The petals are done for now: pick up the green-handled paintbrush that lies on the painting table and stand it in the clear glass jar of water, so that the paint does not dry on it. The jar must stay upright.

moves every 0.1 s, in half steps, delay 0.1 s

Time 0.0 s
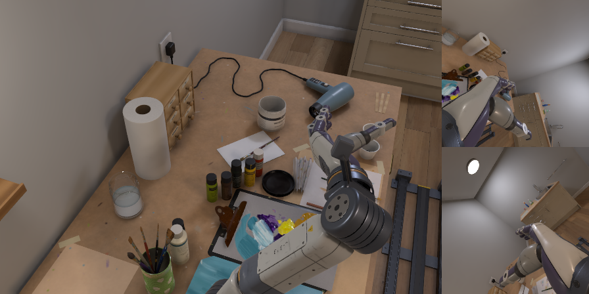C544 R632617387432500573573496568096t515488623i521606624m504606625r487607622l472604602e724618318 L559624392564493576571468437096t515512623i521394624m504394625r487393622l472396602e502689336

hold
Lm500502500
Li498500500m500519499r500511501l500502501
Li496500500m500544485r500542494l502524507
Li495500500m501555462r502563467l506554496
Lm502541456r503551448l507561468
Li498500500m502518469l505539455
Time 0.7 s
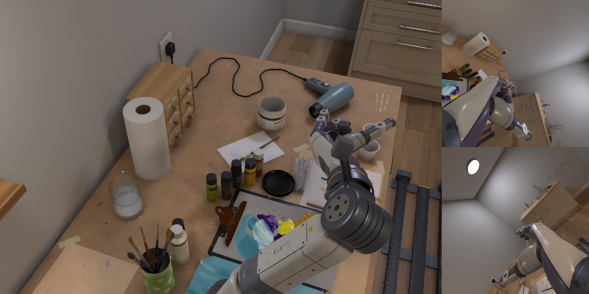C544 R632617387432500573573496568096t515488623i521606624m504606625r487607622l472604602e724618318 L559624392564493576571468437076t515512623i517395624m505447599r488450602l476438606e502689336

Lm501504487l501511465
Lm500501494l500500486
Lt500499500i500501500m500500496r500499495l500499493
L506512517501506506500t500488501i500511501m500500497
L517532544501514512500t500486501i500512501
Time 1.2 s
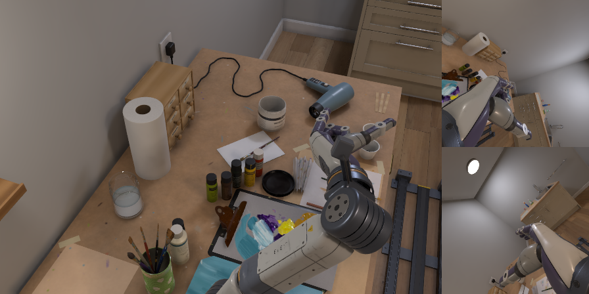C544 R632617387432500573573496568096t515488623i521606624m504606625r487607622l472604602e724618318 L559624392565494576571468437070t515511623i516396624m506457575r490460568l478462561e502689336

L524554568500520520500t500487499i500515495
L527566577501526524500t500489493i500514488
L527570577503528528500t500487485i500513483
L524570572503530528500t501489485i501510488
L522570568503530528500t501489489i501510494e504522483
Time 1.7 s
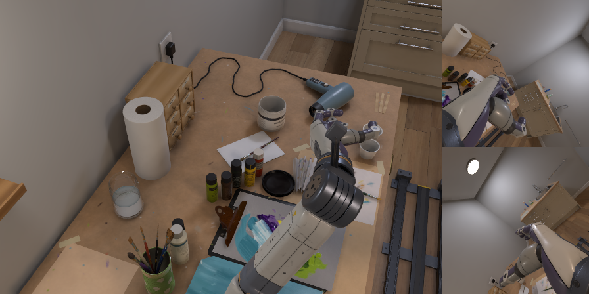C544 R632617387432500573573496568096t515488623i521606624m504606625r487607622l472604602e724618318 L565639409579507561561482423034t516488614i516421610m506456575r490460566l478461559e505700334

L521570564503530528500t501486495i501510499e498506486
L521570562503528528500t501491498i500502499
L519568560501528528500t501494498i501503498m500500498r500500498l501499499
L519568558501530528500t500501500i500505500m500500499r500500499l501500500
L519568558501530528500t500496500i500504501r500500501
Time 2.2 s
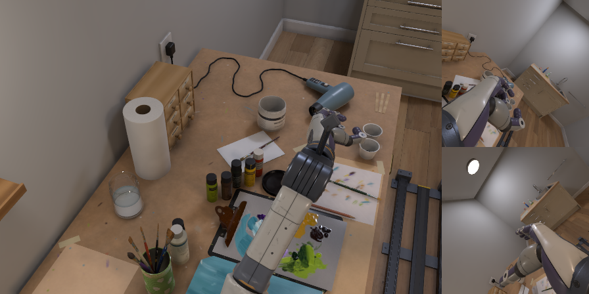C544 R632617387432500573573496568096t515488623i521606624m504606625r487607622l472604602e724618318 L571658424588527539542496409016t517474606i517430606m506456574r490460565l479461559e505701331

L518568554503530528500t500499500i500504501m500500501r500500501l500500501
L518568554503530528500t500497500
L518566552503528528500t500498500
L516568553503528528500t500495498i501506497m500500499r500500498l500500499
L514570551503528528500t500499500i500501500m500500501r499500500l500501500
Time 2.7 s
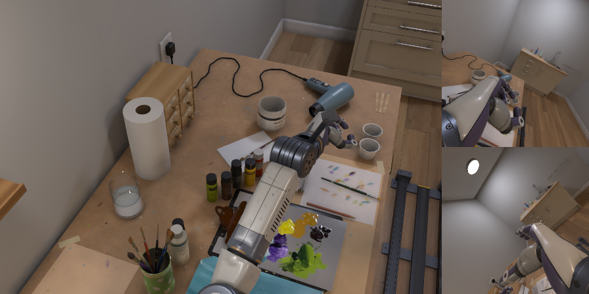C544 R632617387432500573573496568096t515488623i521606624m504606625r487607622l472604602e724618318 L576676437586548517516505401010t517471606i518435608m506457574r490460566l479461560e502690336

L514572553501528528500t501497499i501505499m500500499r500500499l500500499
L520574550501528528500t500501501i499498501m500500501r500500501l500500501
L522576550503530530500t500501501
L521578546503530530500i499497501
L519578546503530528500i500499501
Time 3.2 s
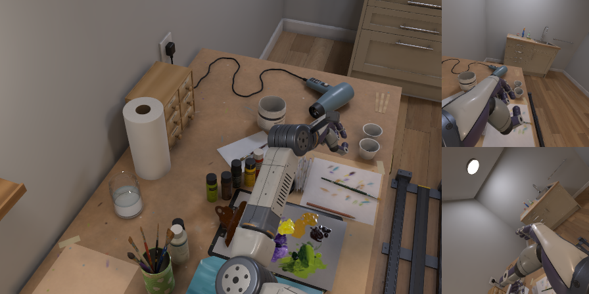C544 R632617387432500573573496568096t515488623i521606624m504606625r487607622l472604602e724618318 L580696449574567497489508401008t517469606i518437607m506457574r490460566l479461560e513694352

L519584544503528528500
L519588544503528528500
L521596540501528530500
L520600536503528528500
L519598528503524524500
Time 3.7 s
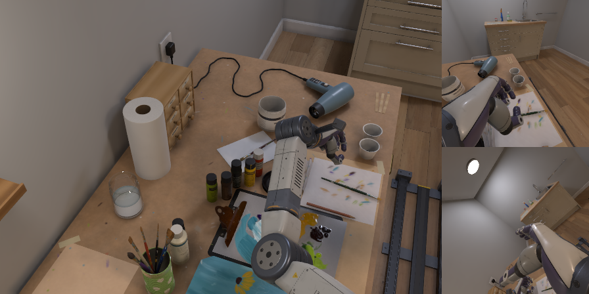C544 R632617387432500573573496568096t515488623i521606624m504606625r487607622l472604602e724618318 L584719459552583481462503408008t517470606i518436608m506457574r490460566l478461560e531698367

L514588517502516518500
L509562507501508510500
L502530502
hold
hold
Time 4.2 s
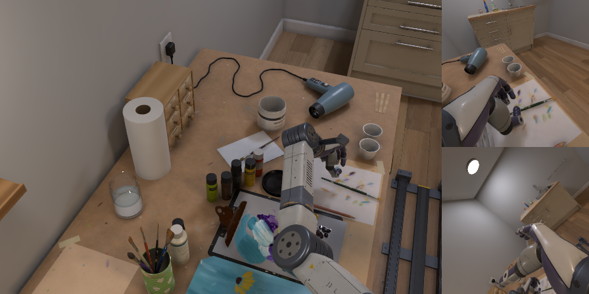C544 R632617387432500573573496568096t515488623i521606624m504606625r487607622l472604602e724618318 L586735462542588477452500412008t517470606i518436608m506457574r490460566l478461560e542699372

hold
L500522502
L498544504
L498562504500502500500
L498562502
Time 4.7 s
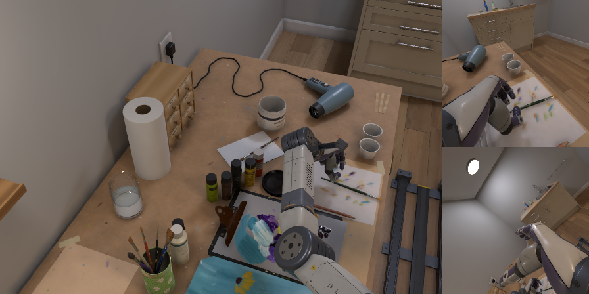C544 R632617387432500573573496568096t515488623i521606624m504606625r487607622l472604602e724618318 L586740463542588477452500412008t517470606i518436608m506457574r490460566l478461560e544700372

L500552500
L498540500
L500530502
L500524500
L500512500
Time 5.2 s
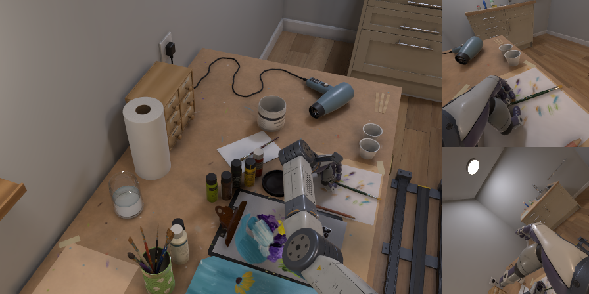C544 R632617387432500573573496568096t515488623i521606624m504606625r487607622l472604602e724618318 L586752463541588477452500412008t517470606i518436608m506457574r490460566l478461560e548703373

L500504500
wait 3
L500504500
L500506500
Lt500501500
hold
L500506500
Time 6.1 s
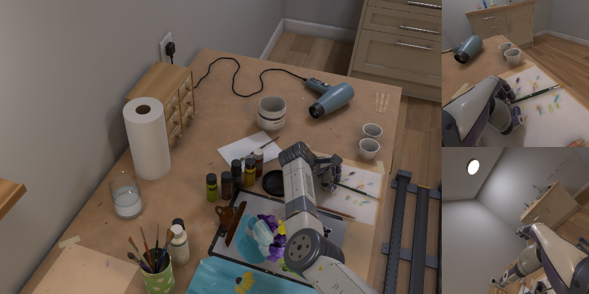C544 R632617387432500573573496568096t515488623i521606624m504606625r487607622l472604602e724618318 L586753463541588477452500412009t518470606i518436608m506457574r490460566l478461560e549703373

Li499500500
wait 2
L500504500
L500502500t500496500i500505500
hold
Lt500496500
Lt500497500i501505500
hold
Lt500502500i501505500
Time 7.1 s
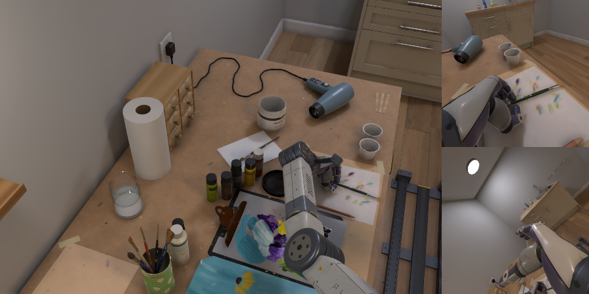C544 R632617387432500573573496568096t515488623i521606624m504606625r487607622l472604602e724618318 L586753463541588477452500412002t518466606i518441608m506457574r490460566l478461560e549703373

Li500505500
Lt499503500
Li500504500
Li501504499
Lt500501501i501504499
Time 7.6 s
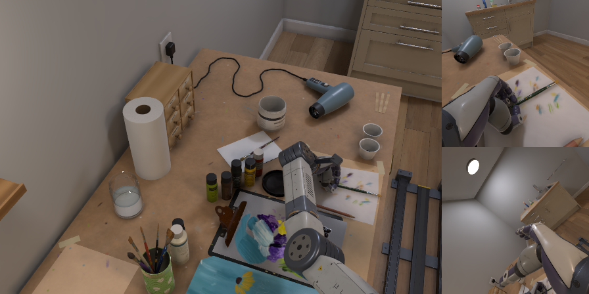C544 R632617387432500573573496568096t515488623i521606624m504606625r487607622l472604602e724618318 L586753463541588477452500412000t518468606i519448608m506457574r490460566l478461560e549703373

Lt500499500i500501499
Lt500496499i500503498m500500498r500500498l500500498
Lt500495499m500500497r500500497l501500497
L500496500m500500497
L500490500t500496498i501505497m500500497r500500497l501499497
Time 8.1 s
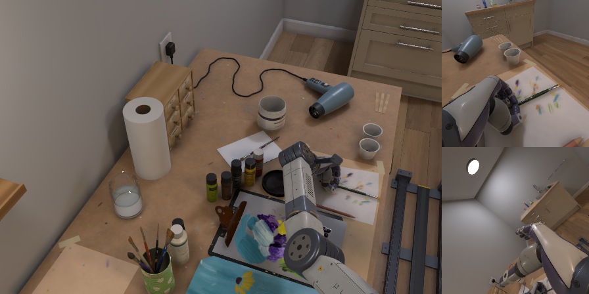C544 R632617387432500573573496568096t515488623i521606624m504606625r487607622l472604602e724618318 L586753463541588477452500412000t518466606i519450608m506457573r490460565l479461558e549703373

L500482500t500496498m500500497r500500497
L500478500m500500497l500500498
L500472500m500500497r500500497l500500498
L500462500
L500454500m500500497r500499497l500499498
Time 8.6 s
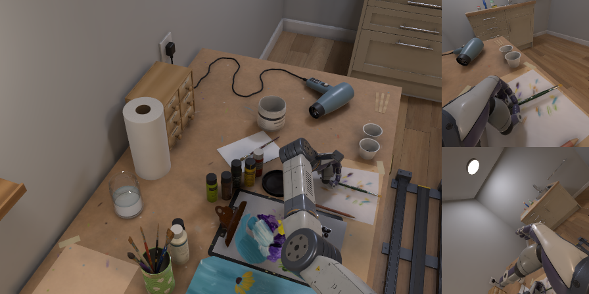C544 R632617387432500573573496568096t515488623i521606624m504606625r487607622l472604602e724618318 L586749463541588477452500412000t518465606i519449608m506457568r490460561l479460555e547703373

L500446500e480480502
L500454500m500500497r500499498l500499498
hold
hold
Lm500499499r499499499l500499499
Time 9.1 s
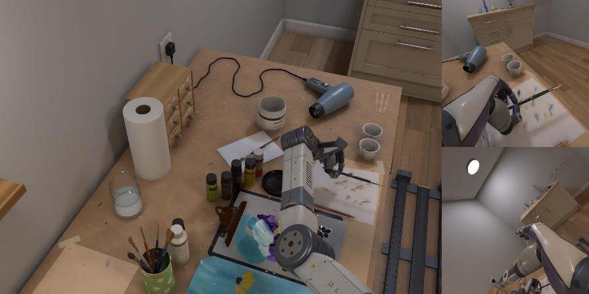C544 R632617387432500573573496568096t515488623i521606624m504606625r487607622l472604602e724618318 L586738463541588477452500412000t518465606i519449608m507456564r490459557l478459552e543699373

hold
L498494500
L486464498503500508500m500499499r500499499
L467432496506498513500
L451410493508496519500
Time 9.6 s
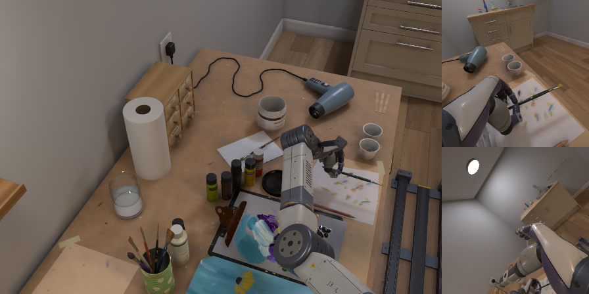C544 R632617387432500573573496568096t515488623i521606624m504606625r487607622l472604602e724618318 L585736463540589478452499412000t518465606i519449608m507455563r490458556l478458551e542699373

L439410491506496521500t500495497i501506496r500499500
L430414490507496523500
L424422490507496523500
L418430489509496523500
L414434490509496523500
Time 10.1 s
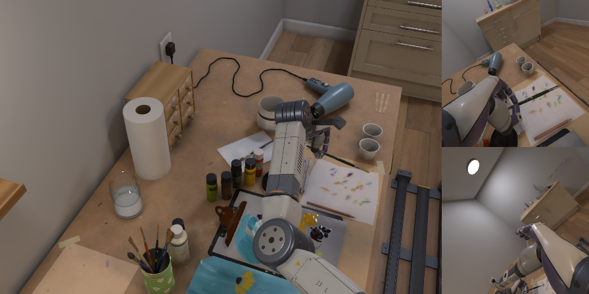C544 R632617387432500573573496568096t515488623i521606624m504606625r487607622l472604602e724618318 L568714461523596485456497410000t518465606i519449608m507455562r490457556l478458551e531689370

L410438488509496525500
L408444486509496527500
L404448487509496527500
L404454487509494527500t500497498i501505497
L402458487509494527500t500498499i501504498m500501502r500501501l501501501
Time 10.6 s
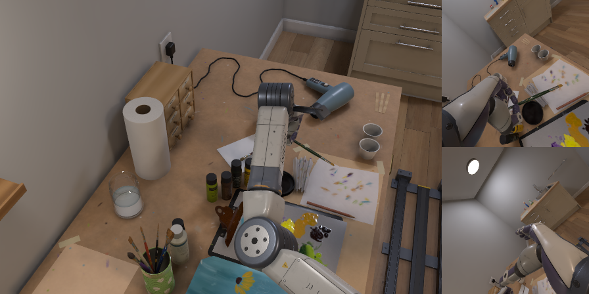C544 R632617387432500573573496568096t515488623i521606624m504606625r487607622l472604602e724618318 L544699458501600494460495408000t518465606i519449608m507455562r490457556l478458551e522680365

L400460487509496529500m500501503r500501502l501501502
L398462487509496529500m500501504r500501503l501501503e469472473
L398466487509494529500
L398472485509494529500
L396474486509494529500
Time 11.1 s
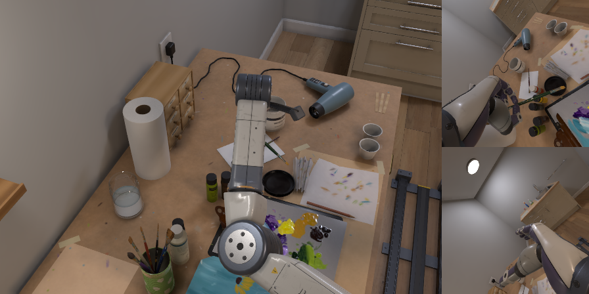C544 R632617387432500573573496568096t515488623i521606624m504606625r487607622l472604602e724618318 L518689455477597501466493406000t518465606i520449608m507456566r490458559l479459554e514674359

L396476486511494529500
L394478486511496527500
L394482486509496527500
L394486486509494527500
L396490488509494527500m500500501r500500501
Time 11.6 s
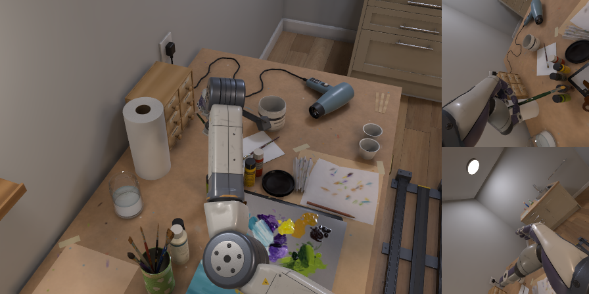C544 R632617387432500573573496568096t515488623i521606624m504606625r487607622l472604602e724618318 L490683451454588508472494404000t518465606i520449608m507456567r490458559l479459554e507671351

L394492486509496527500
L392494486509496527500
L392498486509496525500i500504497m500500499r500500499
L392502486509496523500t501497498i501505496l500500499
L392506486509496523500t501496498m500500498r500500498
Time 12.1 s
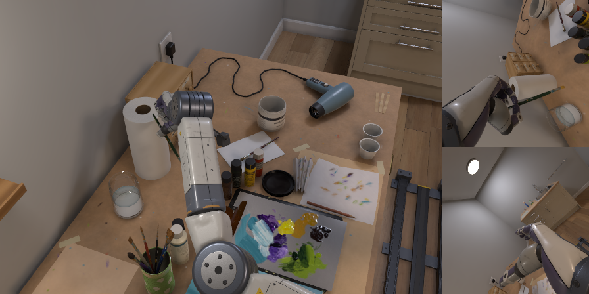C544 R632617387432500573573496568096t515488623i521606624m504606625r487607622l472604602e724618318 L462681448435575512477495403000t518465606i519449608m507456567r490458560l479459554e503669345

L392512486509496523500i501506496m500499498r500499498l500499498
L398516487508496521500t500495497m500499497r500499498
L410518488506496513500r500499498l500499498
L429518492503498508500
L461512496m500500499
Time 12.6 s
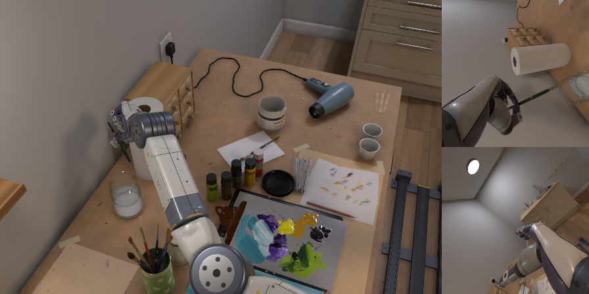C544 R632617387432500573573496568096t515488623i521606624m504606625r487607622l472604602e724618318 L435683444422562513482498402000t518465607i519450608m507455564r490457557l478458552e502669344

L486504500
Lt500496498
Lt500498499i501504498m500500501
Li501503498m500501502r500501501l501501502
L502514502500500502500m500501503r500501502
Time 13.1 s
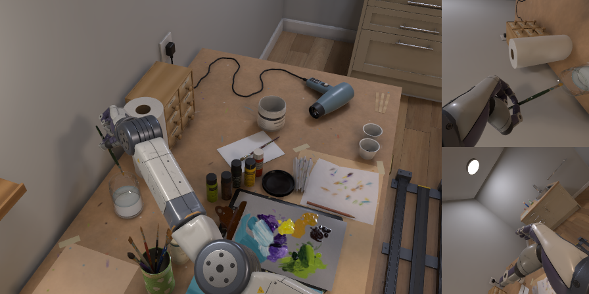C544 R632617387432500573573496568096t515488623i521606624m504606625r487607622l472604602e724618318 L430684444421560513482498402000t518466607i519450608m507455563r490457556l478458551e504669347

L502536502m500501503r500501503l501501503
L504560504500500502500
L504574504
L506580501
L506582499
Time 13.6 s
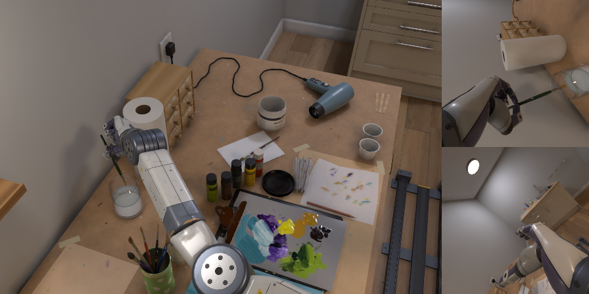C544 R632617387432500573573496568096t515488623i521606624m504606625r487607622l472604602e724618318 L431695444420559513482498402000t518466607i520450608m507456567r490458560l479459554e502671344

L506580499
L506574499t500497498i500504497
L506562499
L504546500l500500499
L502528500r499500499
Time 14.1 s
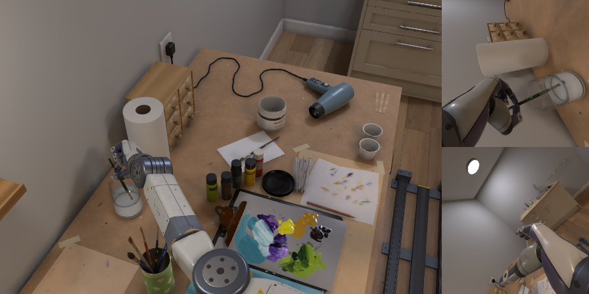C544 R632617387432500573573496568096t515488623i521606624m504606625r487607622l472604602e724618318 L432714444421559513482498402000t518465607i519449608m507456567r490458560l479459554e502675342

L502512500e500496502
hold
L500498500
hold
L500500500500500502500t500498499i501503498m500500499
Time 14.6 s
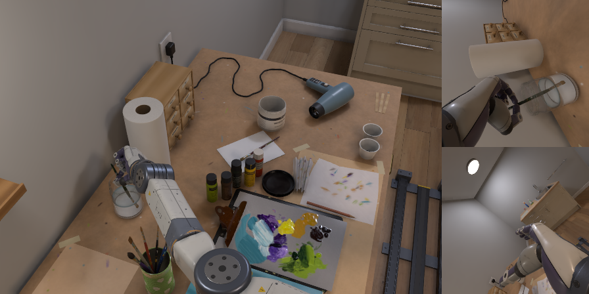C544 R632617387432500573573496568096t515488623i521606624m504606625r487607622l472604602e724618318 L432717444421559514482498402000t518465607i519449608m507456567r490458559l478459553e502675342

Lt500499499i500501499m500500499
Lt500501500i500499500m500500501
Lt500504501i499497500m500500501
Lt500506501i499495500
Lt500506500i499488500m500500502r500501503l500501502
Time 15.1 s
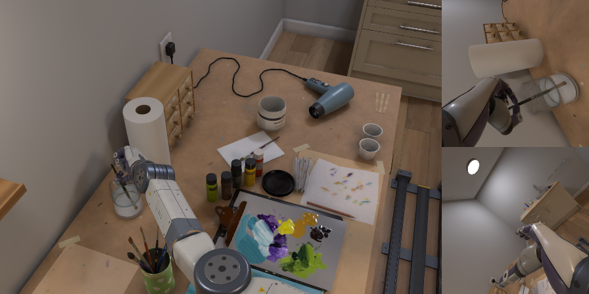C544 R632617387432500573573496568096t515488623i521606624m504606625r487607622l472604602e724618318 L432717444420559514482498402000t518467607i519448608m507456567r490458559l478459553e502675342

Lt500501499i499490500r500501505l501502503
Lm500500502l501502503
L502498500t499503500i499493500m499500505r500500504l501501503
L518486498t498511501i498485500
L538468494m500500504
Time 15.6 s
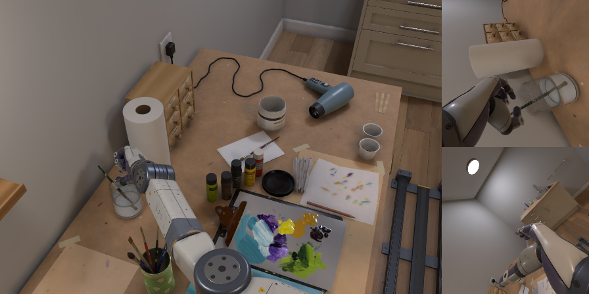C544 R632617387432500573573496568096t515488623i521606624m504606625r487607622l472604602e724618318 L433717444420559514482498402010t518471606i518436608m507457570r490460564l479462557e502675342

L557444487t498509501r500500501l500500501
L567428486t499504500
L569418486l500499501
L565414489
L553418492
